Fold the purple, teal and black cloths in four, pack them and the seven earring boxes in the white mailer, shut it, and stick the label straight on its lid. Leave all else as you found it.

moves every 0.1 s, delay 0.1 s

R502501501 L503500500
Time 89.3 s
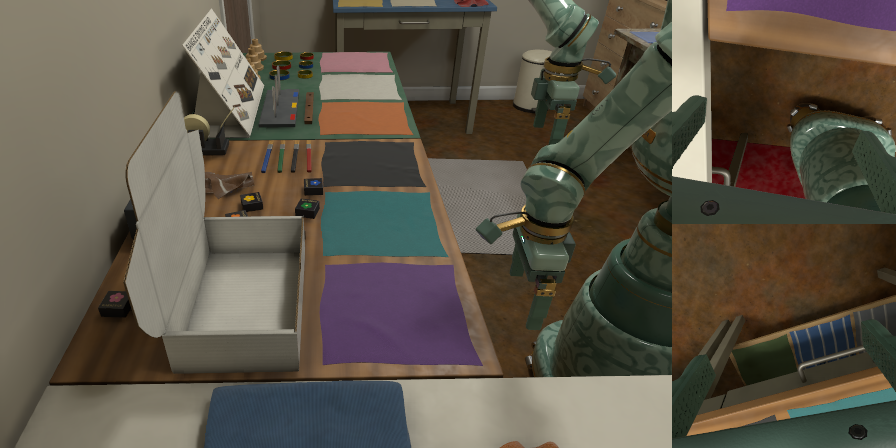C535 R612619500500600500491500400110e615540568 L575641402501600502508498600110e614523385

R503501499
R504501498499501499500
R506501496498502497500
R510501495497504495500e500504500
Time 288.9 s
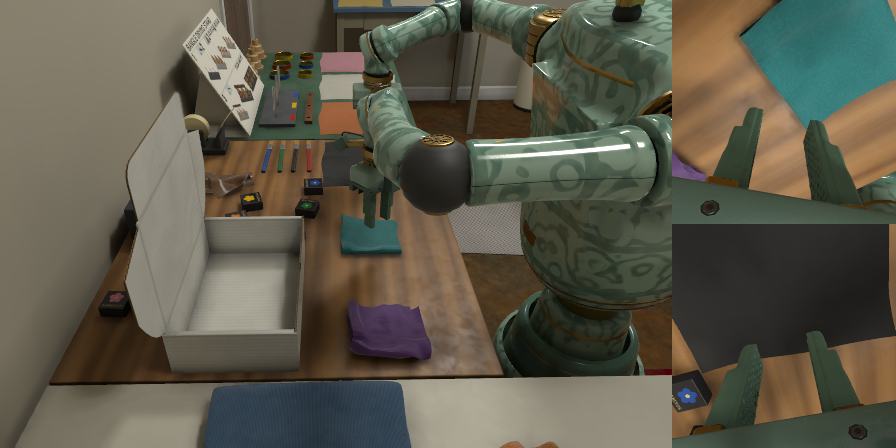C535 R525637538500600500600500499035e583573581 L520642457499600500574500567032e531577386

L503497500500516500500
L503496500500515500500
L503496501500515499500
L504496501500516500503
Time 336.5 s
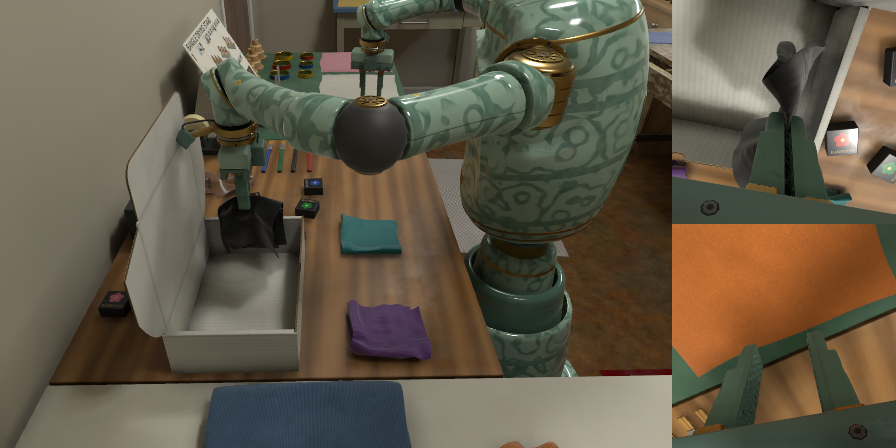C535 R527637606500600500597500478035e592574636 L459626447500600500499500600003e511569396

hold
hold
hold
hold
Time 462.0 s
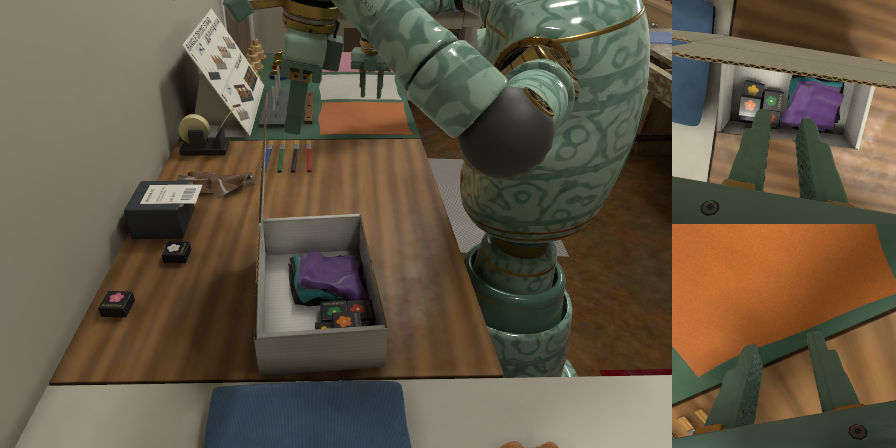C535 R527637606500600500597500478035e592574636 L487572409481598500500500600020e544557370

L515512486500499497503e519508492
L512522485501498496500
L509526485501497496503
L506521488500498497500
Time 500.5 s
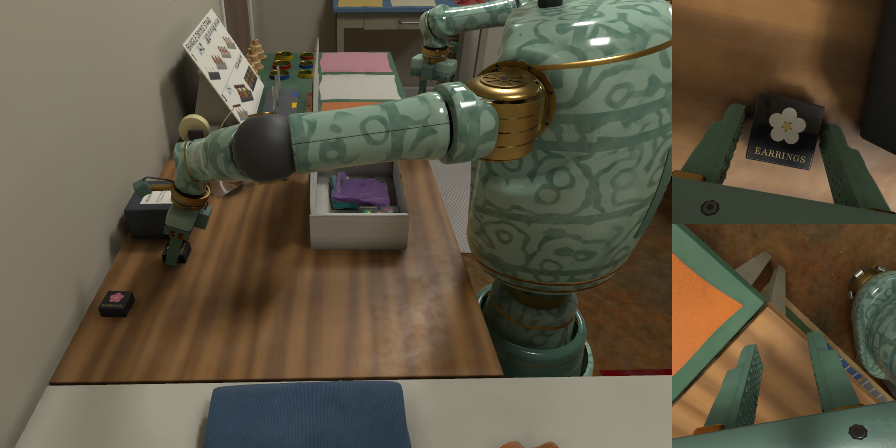C535 R565637587500600500584500446035e637574593 L420660456466594501503500600056e478577404

L500499500500500500497
hold
L501500499500500500497
hold
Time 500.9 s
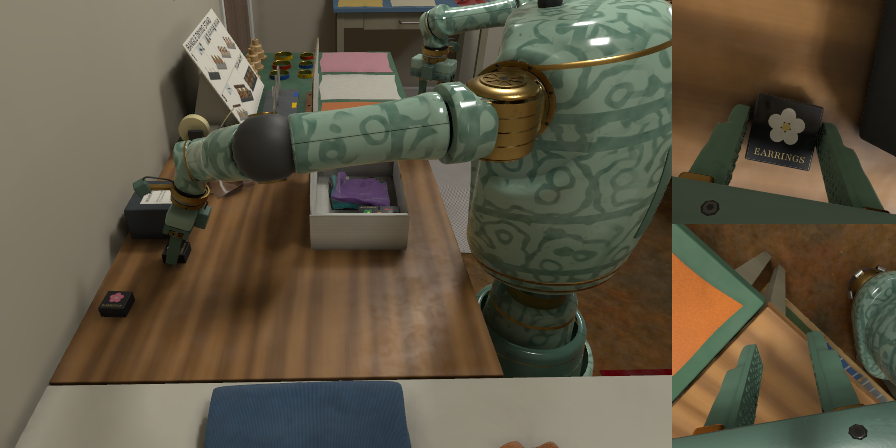C535 R565637587500600500584500446035e637574593 L420659456466594501503500600048e478576404

L500499499500500500497
L500499500
L500499500500500500497
hold
hold
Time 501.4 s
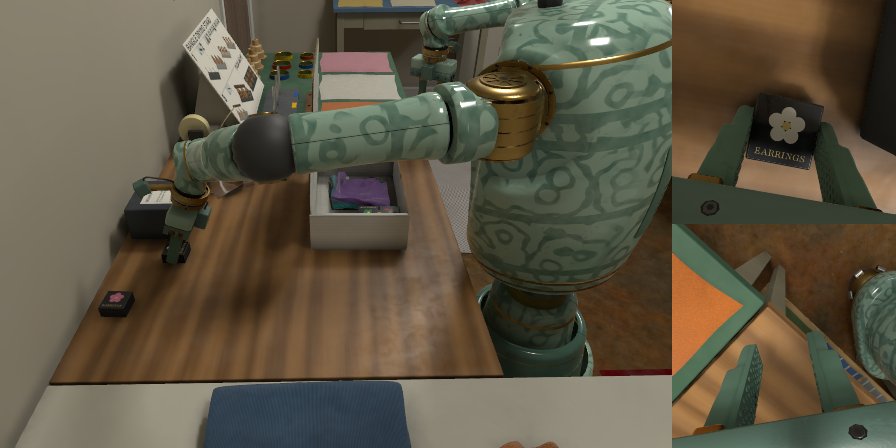C535 R565637587500600500584500446035e637574593 L420659456466594501503500600044e478577404

hold
L500495499
L500490498
L500487497
L499487496
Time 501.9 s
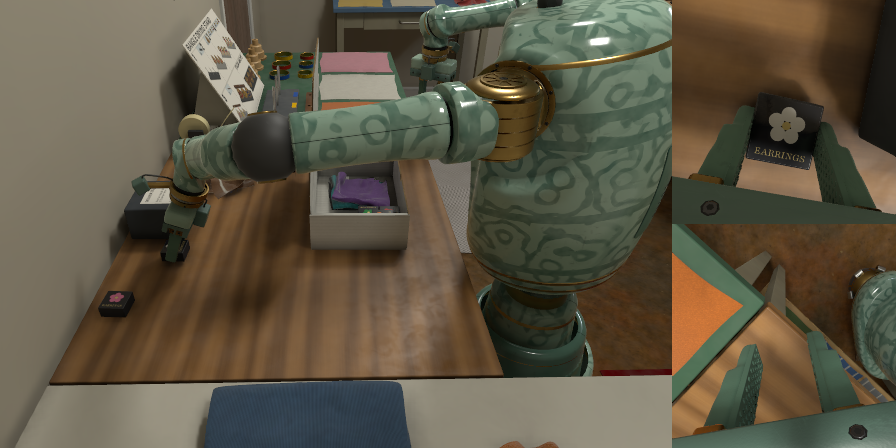C535 R565637587500600500584500446035e637574593 L420657456466594501503500600044e478576403

L497488489
L493488480
L492488477e503492485
L492489476
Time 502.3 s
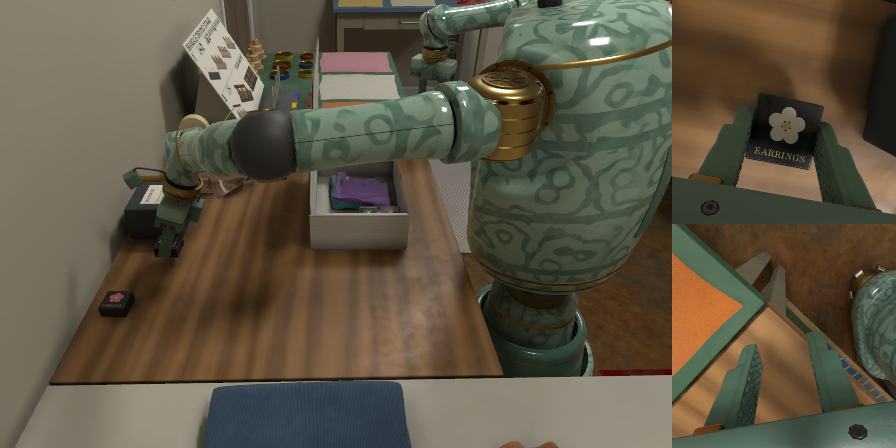C535 R565637587500600500584500446035e637574593 L418652451466594501503500600044e479573398

L489492474
L487496471
L487498469
L488498470
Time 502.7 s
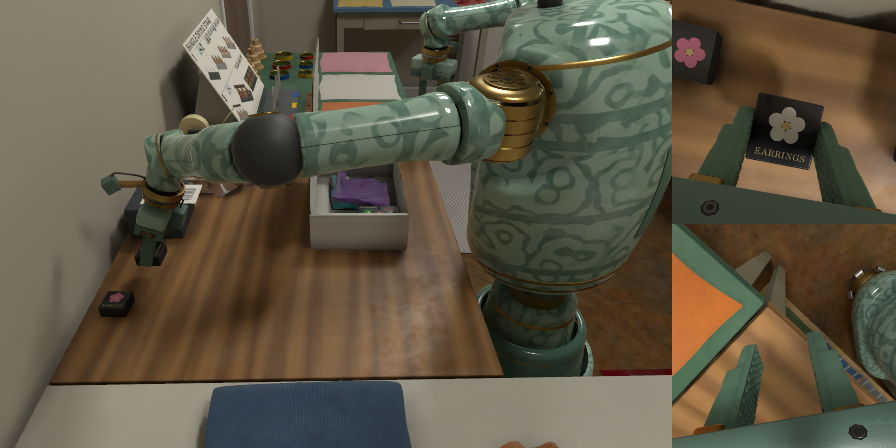C535 R565637587500600500584500446035e637574593 L413649440466594501504500600044e481572392

L492498481
hold
L500499500
hold
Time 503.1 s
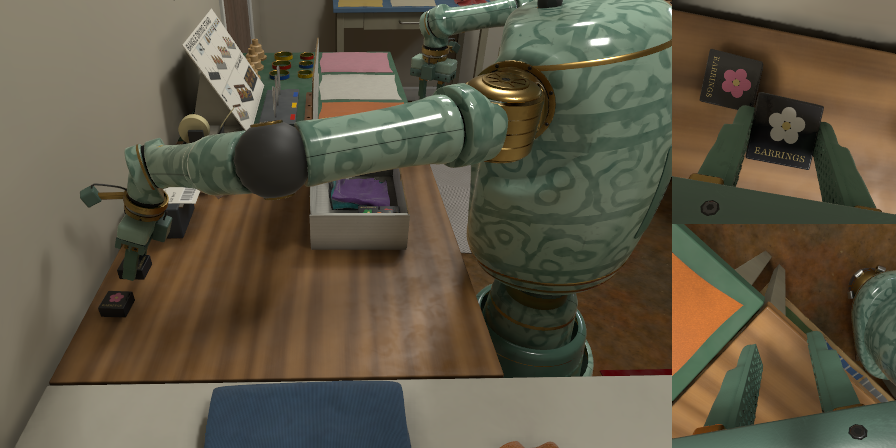C535 R565637587500600500584500446035e637574593 L410648431466594501504500600044e482573388

L499499498
L495501490
L491503481
L488504477
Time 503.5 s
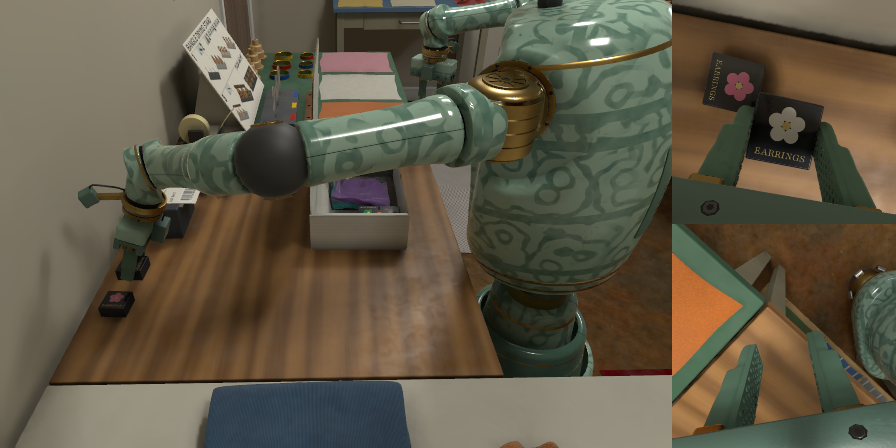C535 R565637587500600500584500446035e637574593 L409648430466594501504500600044e482573388

L488505477500501500500
L491506484
L495507491
L498507496
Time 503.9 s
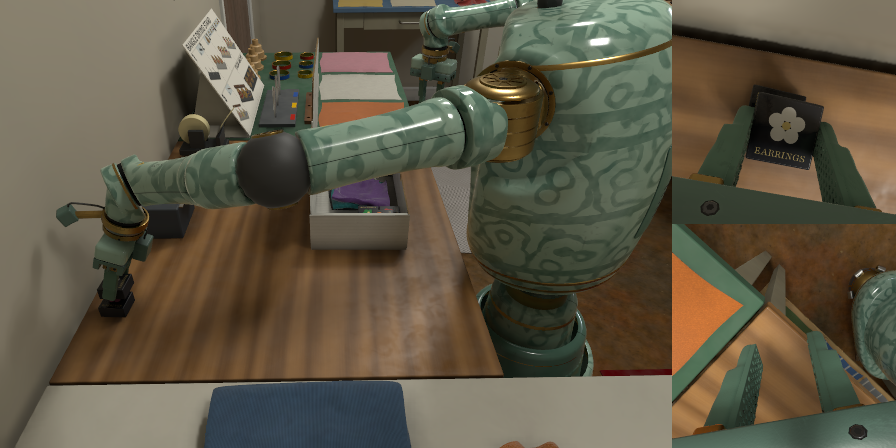C535 R565637587500600500584500446035e637574593 L404651421466594502504500600044e482576387

L500506498
L500503500
hold
hold
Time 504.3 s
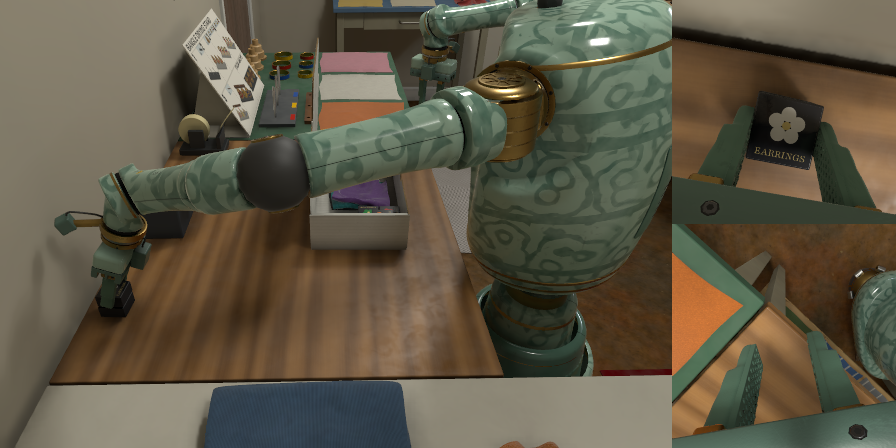C535 R565637587500600500584500446035e637574593 L403654420466594501504500600044e482577388

hold
L501500500500500500513
hold
hold
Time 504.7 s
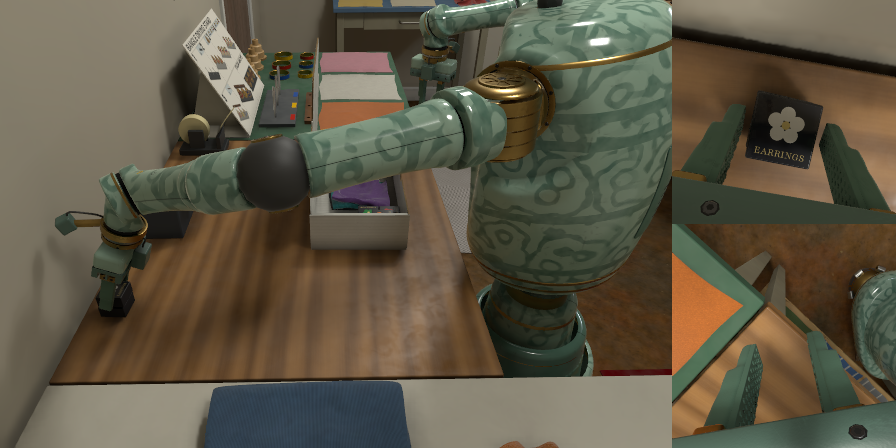C535 R565637587500600500584500446035e637574593 L403654420466594501504500600057e482577388

L500499499
L500502499
L499507499
L499511500e498503507
L499512500
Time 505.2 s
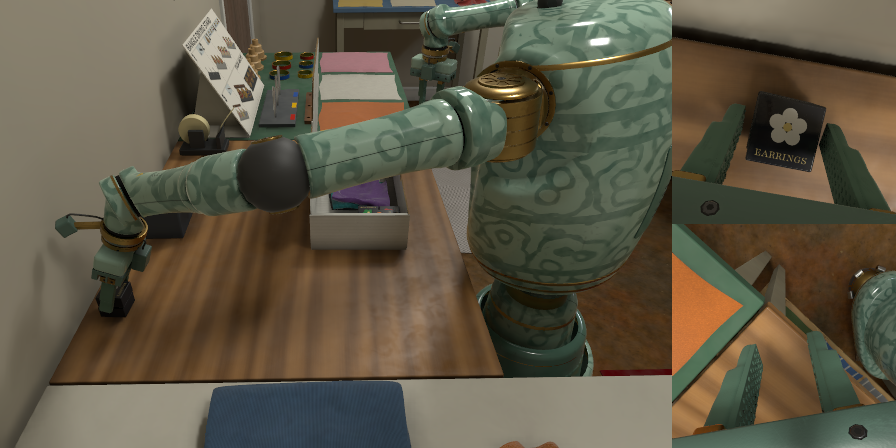C535 R565637587500600500584500446035e637574593 L403655419466594501504500600057e482578389

L499509500
hold
hold
hold
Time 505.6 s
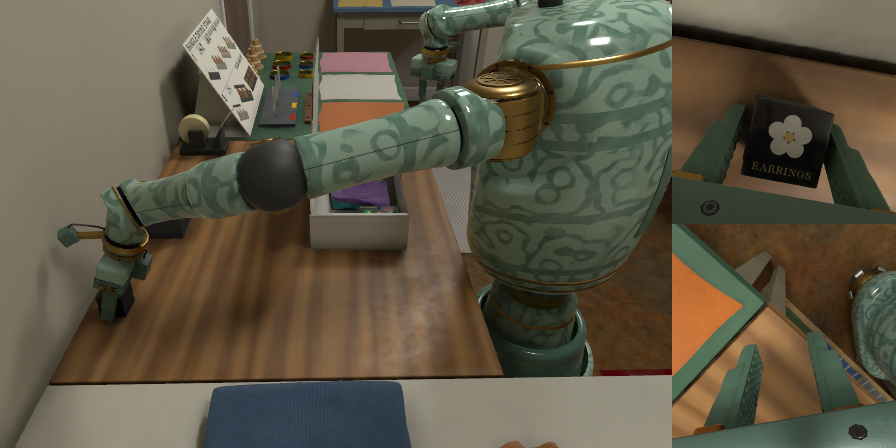C535 R565637587500600500584500446035e637574593 L402660420466594501504500600057e481580391

hold
L500500499500500500497
hold
L501499500500500500497
hold
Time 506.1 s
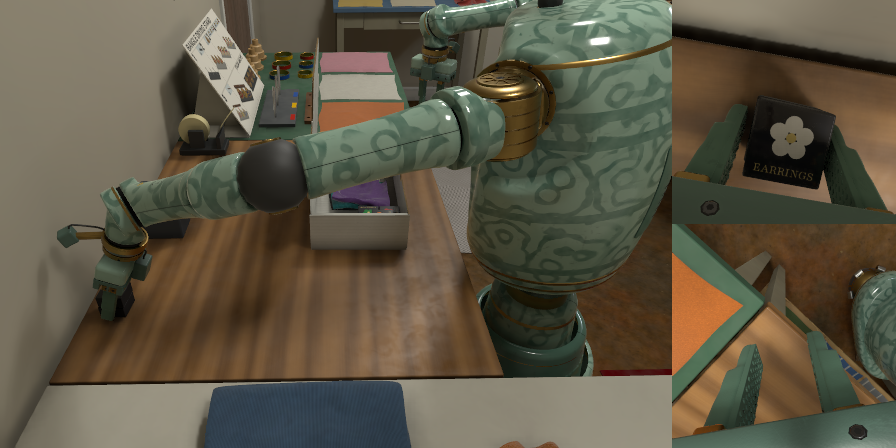C535 R565637587500600500584500446035e637574593 L402660419466594501504500600054e481580391

L500499500500500500497
hold
L500500500500500500497
hold
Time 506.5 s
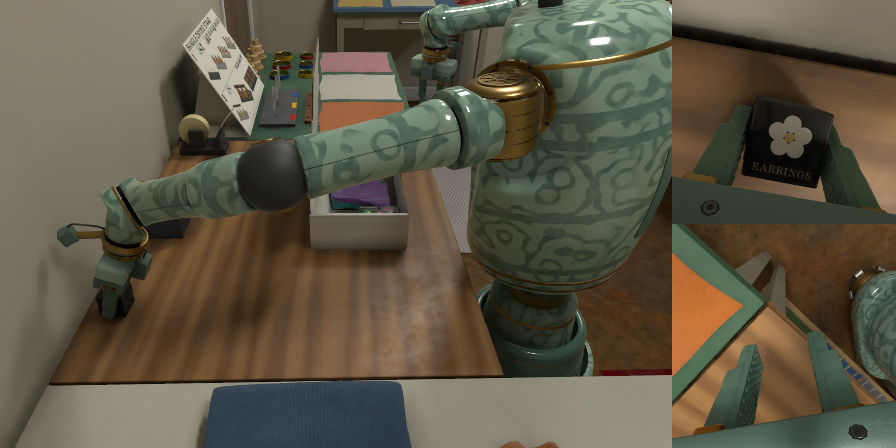C535 R565637587500600500584500446035e637574593 L402659420466594501504500600048e481580391

L501500500500500500497
hold
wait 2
L503494499
L506488499
